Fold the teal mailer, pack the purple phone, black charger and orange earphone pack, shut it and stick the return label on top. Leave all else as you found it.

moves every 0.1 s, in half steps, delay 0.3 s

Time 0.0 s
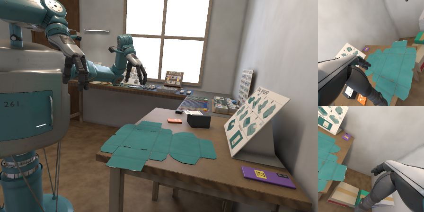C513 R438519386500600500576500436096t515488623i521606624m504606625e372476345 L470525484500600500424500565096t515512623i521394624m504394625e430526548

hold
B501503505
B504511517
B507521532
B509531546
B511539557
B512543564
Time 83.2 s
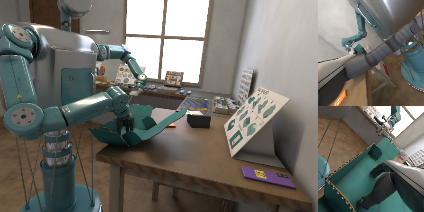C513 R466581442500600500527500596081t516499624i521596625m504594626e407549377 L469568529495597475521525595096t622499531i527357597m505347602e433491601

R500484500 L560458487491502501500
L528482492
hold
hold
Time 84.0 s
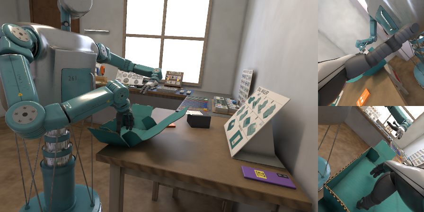C513 R466577442500600500527500596083t515498625i521596625m504596625e408548377 L485556525492594467522534592096t622499531i527357597m505347602e437510597

Lt490512534i498509511m500508507
Lt467519561i496524521m500520516
Lt438519569i495532523m499533518
Lt413507554i497524515m499531514
Lt427496530i498514507m500522508
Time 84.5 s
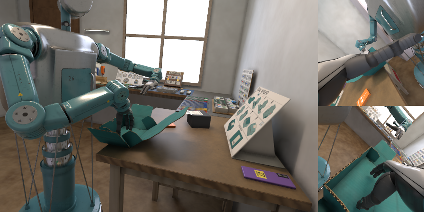C513 R466577442500600500527500596083t515498625i521596625m504596625e408548377 L485556525492594467522534592096t611508568i525367608m505356611e437510597

Lt457493511m500514503
hold
Ri500498500m500499500 Lt494497501i500503501m500505500
R500472500t500505500i500492500m500494500 Lt497493501i500510501m500507500
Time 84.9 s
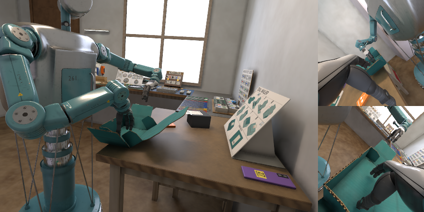C513 R466577442500600500527500596083t515498625i521596625m504596625e408548377 L485556525492594467522534592096t521515622i521393624m504389625e437510597

R501428498t500511500i500487500m500488500 Lt498488501i500515501m500512500
R500406481t500511500i500486500m500488500 Lt499488501i500513500m500512500
R495410456501500504500t500510500i500487500m500488500 Lt500487500i500512500m500512500
R510440434504500520500t500510500i500487500m500488500 Lt500488500i500512500m500512500
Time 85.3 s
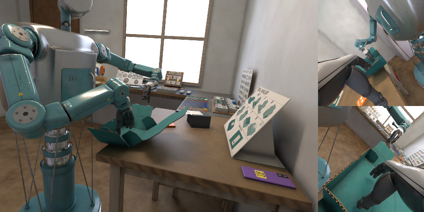C513 R466570442500600500527500596071t515503625i521588625m504590625e411546376 L485556525492594467522534592089t515506624i521405625m504400625e437510597

R538478424511500539500t500509500i500490500m500488500 Lt500488500i500506500m500512500
R556504425514500550500t500509500i500496500m500495500 Lt500495500i500505500m500511500
R558516434514500550500t500509500i500497500m500495500 Lt500496500i500504500m500505500
R545528449511500539500t500505499i500496499m500497499 Lt500497500m500503500
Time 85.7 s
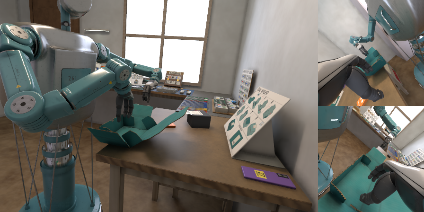C513 R470557428481598505527500596040t515517625i521571625m504572625e416538372 L485556525492594467522534592056t515489624i521419625m504417625e437510597

R523542474504500520500t500501500i500499500m500498500 Lt500496500
R507552492500500506500t500503499i500499500 Lt500498500i500502500m500502500
R501556498t501512497i500494499m500497499 Lt500491499i500506499m500504499
R501546498t500501500i500501500m500499500 Lt500499500i500501500m500501500
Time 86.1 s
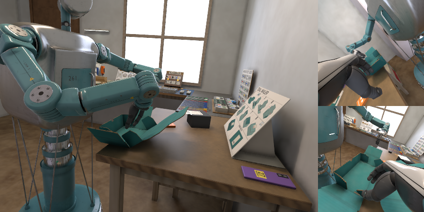C513 R477563419459590512527500596031t515523624i521568625m504570625e425532377 L485556525492594467522534592048t515486624i521423625m504422625e437510597

R500524500498500499500t500507499i500496499m500497499 Li500498500m500499500
Rt499495502i500504501m500501501
hold
hold
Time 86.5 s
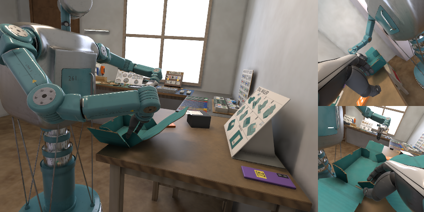C513 R477571419458590511527500596022t515529623i521565624m504567624e424535378 L485556525492594467522534592045t515483624i521424625m504423625e437510597

Rt500503500i500499500m500498500
Rt500507500i500496500m500495500
Ri500496500m500495500
Rt500505500i500496500m500495500
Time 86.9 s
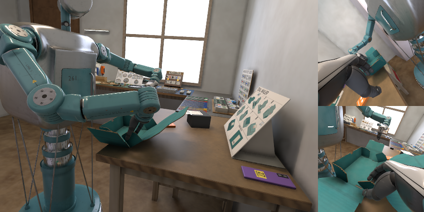C513 R477571419458590511527500596028t515526625i521568625m504568625e424535378 L485556525492594467522534592046t515484624i521423625m504422625e437510597

Rt500505500i500496500m500495500
Rt500505500i500496500m500495500
Rt500505500i500496500m500495500
Rt500506500i500495500m500494500
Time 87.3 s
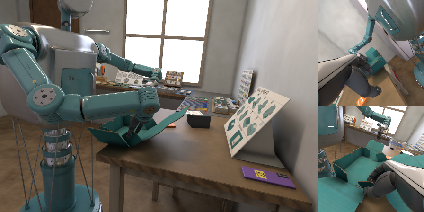C513 R477571419459590511527500596014t515533625i521563625m504562625e424535378 L485556525492594467522534592046t515484624i521423625m504422625e437510597

Rt500505500i500495500m500494500
Ri500495500m500497500
Rt500500499i500495500m500500499
Ri500495500
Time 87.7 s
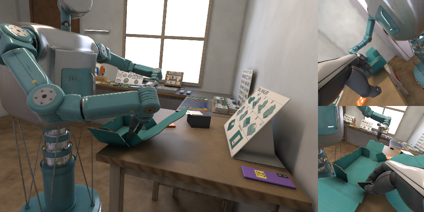C513 R477571419459590511527500596003t515538625i521558625m504556626e424535378 L485556525492594467522534592046t515484624i521423625m504422625e437510597

Rt501507498i500498499m500496498
Rt502519494i499492496m501492497
Rt503528489i499487493m501489496
Rt503529487i499483492m501488495
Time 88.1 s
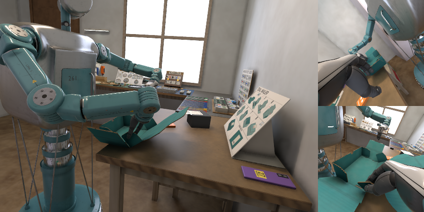C513 R477571419459590511527500596000t515539625i521553625m504556626e424535378 L485556525492594467522534592046t515484624i521423625m504422625e437510597

hold
Ri500482491
hold
hold
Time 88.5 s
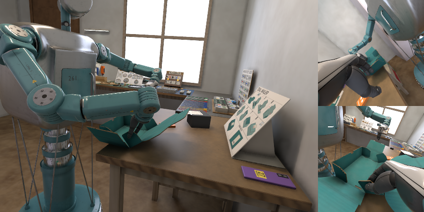C513 R477571419459590511527500596000t514542624i516554625m504554626e424535378 L485556525492594467522534592046t515484624i521423625m504422625e437510597

R493502504497500489500
R485502508494500477500
R480502511492500472500
R479502513493500475500
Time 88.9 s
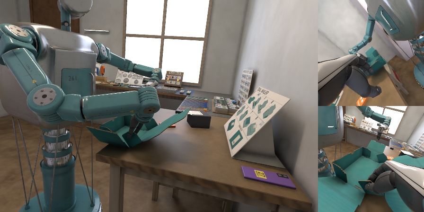C513 R476571419461592511527500596000t515542624i520553625m505554626e423535377 L485556525492594467522534592046t515484624i521423625m504422625e437510597

R480504511493500475500
R479506506494500473500
R477508506494500473500
R479510506494500473500
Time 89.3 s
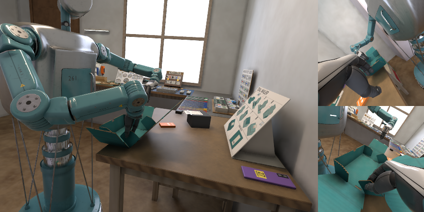C513 R473571421480598505527501596000t515542624i520553625m505553626e414540372 L485556525492594467522534592046t515484624i521423625m504422625e437510597

R482510505492500472500
R482512505491500474500
R482514505493498475500
R482514503495498475500
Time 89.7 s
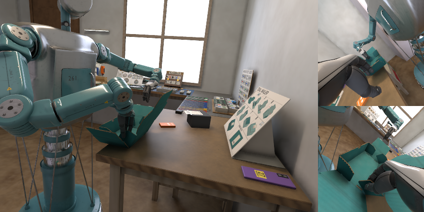C513 R469572423503600499527500596000t515542624i520553625m505553626e405543368 L485556525492594467522534592046t515484624i521423625m504422625e437510597

R489510501496500484500
hold
hold
hold
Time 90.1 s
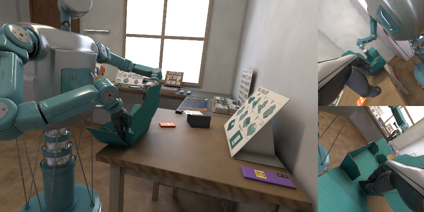C513 R467574423517598495526500596000t515542624i520553625m505553625e397545366 L485556525492594467522534592046t515484624i521423625m504422625e437510597

hold
Rt503528486 L513530479493504502500
L526558456486508504500e532584456
R500506500 L530570442484510504500
L526564443485508502500
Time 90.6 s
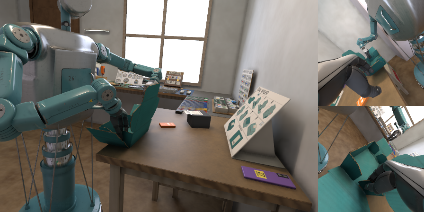C513 R467574423517598495526500596000t515542624i520553625m505553625e397545366 L485557525492594467522534591046t515484624i521423625m504422625e438513596

L509544442491504501500
L494520444
L487494446
L486476450502500499500
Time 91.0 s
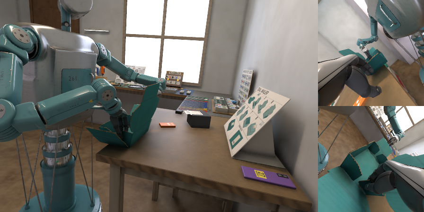C513 R467574423517598495526500596000t515542624i520554625m505553625e397545365 L490570513487589457526545585046t515484624i521423625m504422625e445530584

L486466452505500497500
L485462454
L485464454
L487466452e516496490
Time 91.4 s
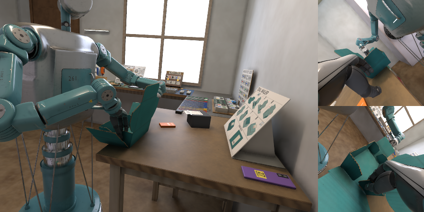C513 R467574423517598495526500596000t515542624i520554625m505553625e397545365 L487567501487590459527543586046t515484624i521423625m504422625e447531582

R498506499500500500500 L487474454498500501500
R498508501499502498500 L488484459495500503500
R494514500497502495500 L489494467495500503500
R491518501496504493500 L493498475496498501500
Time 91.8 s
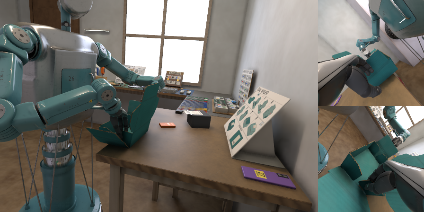C513 R467574423517598495526500596000t515542624i520554625m505553625e397545365 L485561492488590459527543586046t515484624i521423625m504422625e450530580

R491518501496504493500 L493502475496498501500m500500501
R494516500498502493500 L490506470496500501500
R496514499 L488514459
L486524452502500501500m500499500
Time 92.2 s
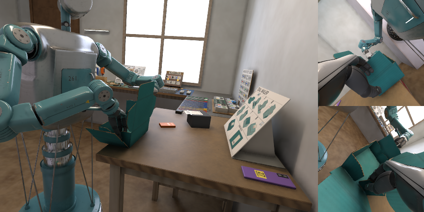C513 R466576424523597493528500596000t515542624i520554625m505553625e393546365 L482559485487589456526546585046t515484624i521423625m504423625e450533577

L487534452507500498500
L488542457516502495500i500497501m500498500
L491548468532502491500
L494550479546500487500m500497501
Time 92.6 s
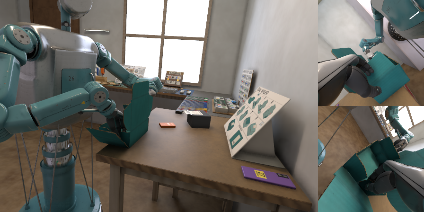C513 R465576424526596492529500596000t515542624i520554625m505553625e392547365 L480563477486589456526546585045t515484624i521424625m504424625e452537572

L499544491553500483500m500498501
L501534498553500483500i500501500
L502520501535500488500
hold
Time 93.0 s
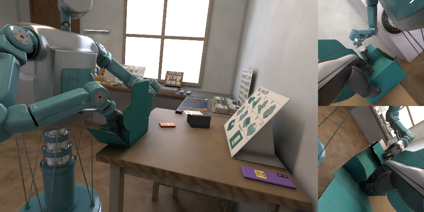C513 R465576424526596492529500596000t515542624i520554625m505553625e392547365 L478573472493598479529522593048t515484624i521421626m504421625e459536564

L501502502i500502499m500501500
hold
Rt502528487i499481491m500491496 Li501502499m500502499
hold
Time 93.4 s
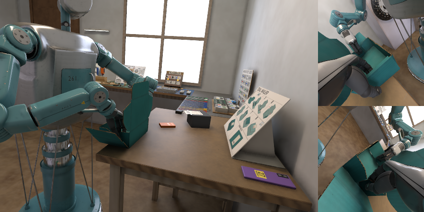C513 R465576424526596492529500596000t515542624i520554625m505553625e392547365 L478576472500600500530500595048t515484624i521421626m504420626e462534560

hold
Rt502528486i497483491m500492496 Li500502500
Lm500502500
Ri495485493 Li500501501m500501500
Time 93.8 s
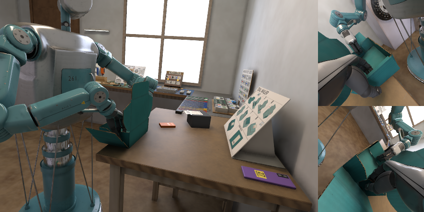C513 R465576424526596492529500596000t515542624i522554625m504553625e392547365 L478576472500600500530500595047t515484624i522422625m504422625e462534560

Rt502530485i492490495 L502502501t500495500i500499501m500499500
Ri493488494 L504502501
Rt504528486i497483492 L503502503
Rt505527487i498481491 L503502503t500496500
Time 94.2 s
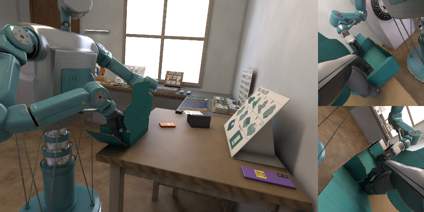C513 R465576424525596493529500596000t514541624i524553625m504554625e392547365 L478576472500600500530500595047t515484624i522423625m504422625e462534560

Rt506527487i500480490 L503502503t500496500
L503504503t500496500
Ri498482492 Lt500496500
L503502503t500497500
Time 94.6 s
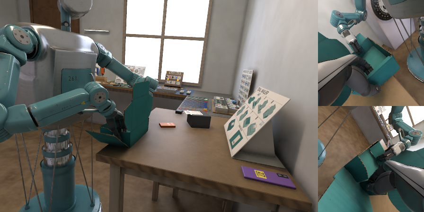C513 R465577424525596493529500596000t513542624i520554625m503555625e392547365 L479576473500600500530500595042t515478624i522421626m504421625e462534561

L503502503t500497500
Ri499481491 L503502503t500497500
L504502501t500497500
Lt500497500
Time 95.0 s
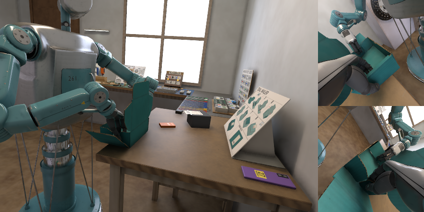C513 R465577424525596493529500596000t513542624i520554625m503555625e392547365 L479577473500600500530500595038t516474624i522420626m504420625e462534561

Ri497483492 L502502501t499497500
Lt499497500
Rt506528487i498482491
Ri501480490 Lt500497500
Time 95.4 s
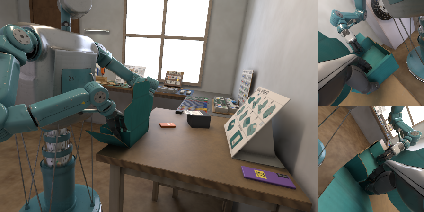C513 R465576424525596493529500596000t514542624i523553625m504554625e392547365 L479577474500600500530500595035t516470624i522420626m504420625e462534561

Lt501496499i499505499m500502500
Lt502485495i499512498m500506499
Lt503476490i499519496m500510498
Lt503475489i499518496
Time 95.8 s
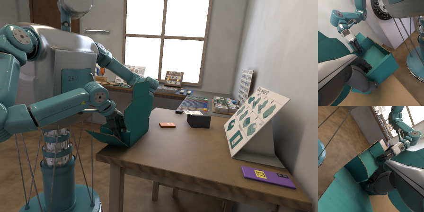C513 R465577424525596493529500596000t513542624i520553625m503554625e392547365 L480577474500600500530500595031t515468624i521422625m504421625e462534561

Lt502477490i500515497m500507499
hold
Lm500505499
Lt501477490i499515496m500505499
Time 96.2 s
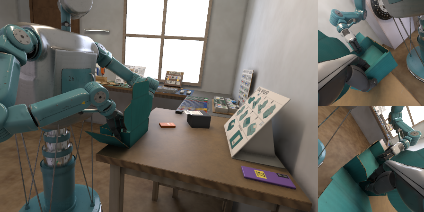C513 R465577424525596492529500596000t514542624i520553625m504554625e392547365 L480577474500600500530500595016t516461622i521430624m504429624e462534561

Lm500506499
hold
hold
hold
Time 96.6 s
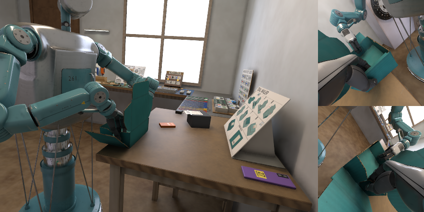C513 R465577424525596492529500596000t514542624i520553625m504554625e392547365 L480577474500600500530500595015t516460622i521431625m504430624e462534561

hold
hold
hold
hold
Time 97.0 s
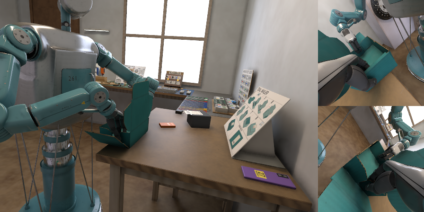C513 R465576424525596492529500596000t514542624i520553625m504553625e392547365 L480577474500600500530500595012t516459622i521432624m504432624e462534561

Lt501477490i500514496m500505498
hold
hold
Li499514496m501506498
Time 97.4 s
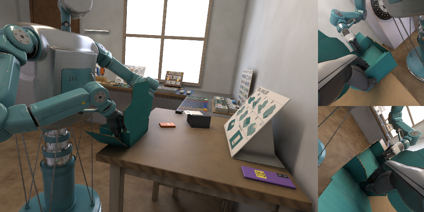C513 R465576424525596492529500596000t514541624i520553625m504553625e392547365 L480577474500600500530500595011t515459622i521433624m504432624e462534561

R500508500499500502500t507529486m501494497 Lm500504499
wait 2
Lt501481491i500512496
Lm501504499
hold
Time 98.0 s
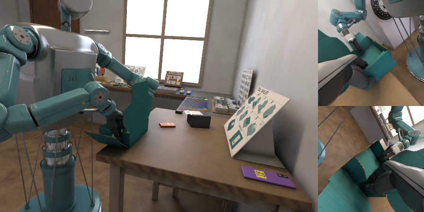C513 R465576424525596492529500596000t515541624i520554625m504553625e392547365 L480577474500600500530500595004t515455622i521436624m504435623e462534561

hold
R515506500 L512494495498498499500
R532504499499498502500 L527492494
R547504498499496502500 L540494493500498500500t501481491i500513496m500505498
R549504496 L545498497500498500500
R545508497500496500500 L539504497500496500500
R536512498 L530506499
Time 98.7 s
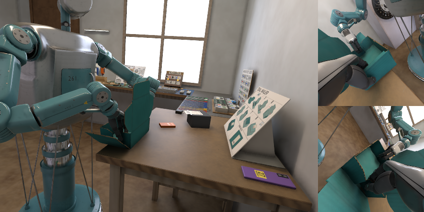C513 R469576423525597492529501596000t515541624i520554625m504552625e397546366 L483576474500600499529500596004t515454622i521436624m505435623e463533559

R521512498 L517504499
Lm500506498
L502502499
hold
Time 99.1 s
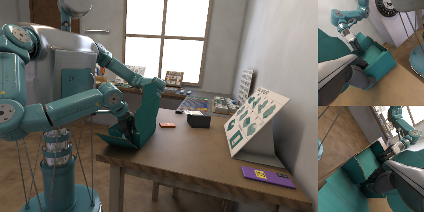C513 R478576423525596493527500596000t516541624i520554625m504552625e402546369 L491577473500600500527500596004t515454622i522436624m505435623e465533557

hold
R502510499t502515494i500489495m500497499
Rt499500500i500499500m500499500 Lt501482492m500507497
Rt500499500i500501500m500501500
Rt500499500i499501500m500502500
R502506499t500499500i500502500m500503500
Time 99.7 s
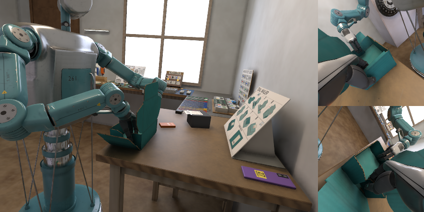C513 R478577423525596493527500596000t516541625i521555625m504552625e402546369 L491577473500600500527500596004t515454622i522436624m504435623e465533557

Rt500498500i500503500m500503500
Rt500491499i500509500m500508500
Rt500490499m500509500
Ri500505500
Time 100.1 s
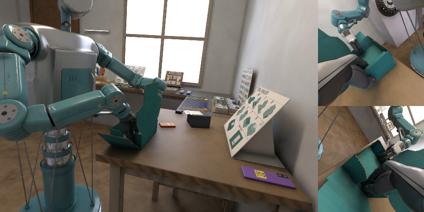C513 R478578423525597492527501596004t516538625i521557625m504555625e402546369 L491577473500600500527500596004t515454622i522436624m504435623e465533557

Rt500497500
Lm500508497
Rm500501500
hold
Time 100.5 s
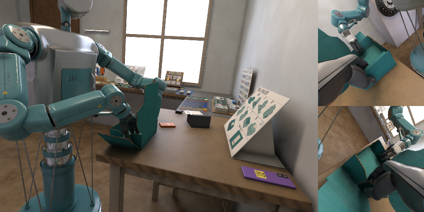C513 R478578423525597493527501596021t516529624i521565625m504564625e402546369 L491577473500600500527500596004t515454622i522436624m504435623e465533557

hold
R500466500
R499432502502500501500
R494418505506502506500
R486424512510504516500
R471436525519506527500 Lm500509496
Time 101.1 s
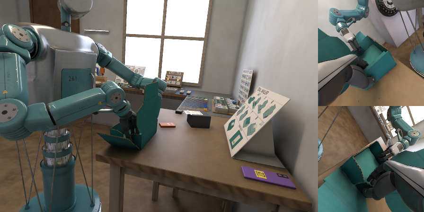C513 R478571423525597493527500596021t516529624i521565625m504565625e404544368 L491577473500600500527500596004t515454622i522436624m504435623e465533557

R461452538528508532500
R459476559529510521500
R461498580525510506500
R464508589522508496500
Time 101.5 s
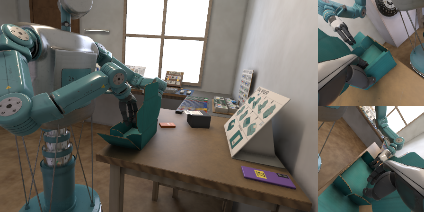C513 R472557428509599505532492595021t516529624i521565625m504565625e409541368 L491577473500600500527500596004t515454622i522436624m503435623e465533557

R464512591521508492500
R466514590521510492500e463552547
R468512584521508492500
R479506554514504494500
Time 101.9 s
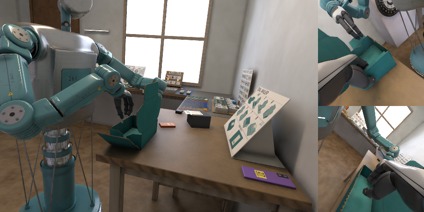C513 R463558449510597523538474589021t516529624i521565625m504565625e404549374 L491577473500600500527500596004t515455622i522436624m503435623e465533557

R492502519505502497500 L500500500
hold
hold
hold
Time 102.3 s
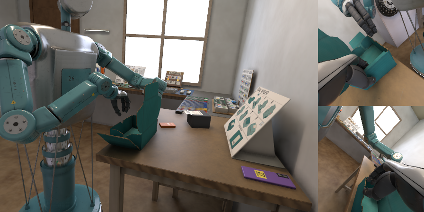C513 R460559459514594531540466585021t516529624i521565625m504565625e399556381 L491577473500600500527500596004t515455622i522436624m503435623e465533557

R497516530t499504500i501495500m500496500 Lt500488495i499510497m501508496
R494530559500502500500 Lt500490496i499507498m501506497
R496542561t500504500i500495500m500495500 Lt500492497i500506499m501505498
R501548544t500504500i500495500m500495500 Lt500493497i500505499m500504498
R510544522t500504500i500495500m500495500 Lt500493498i500504499m500503499
